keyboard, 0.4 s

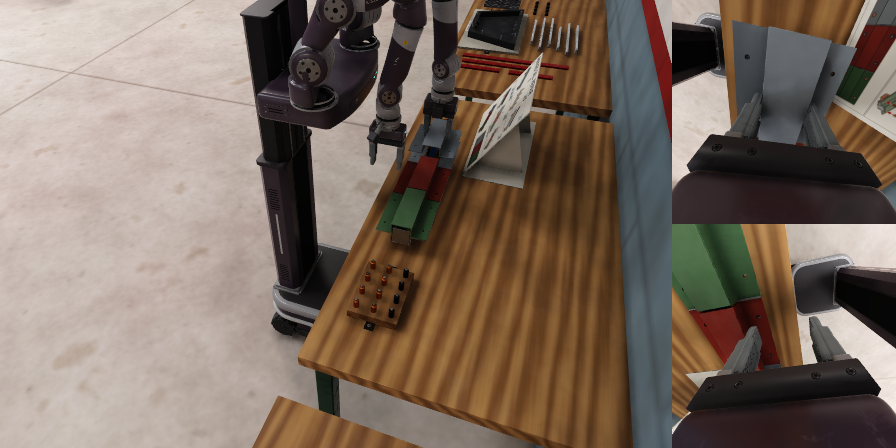R 127 832 1160, 1 100 0, -94 1 35, 68. L 300 843 1323, 0 100 0, 93 0 -36, 57. Base. Camera 1855, -2 68 73, 100 2 0

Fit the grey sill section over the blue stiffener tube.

R> d1 L> f20 x10
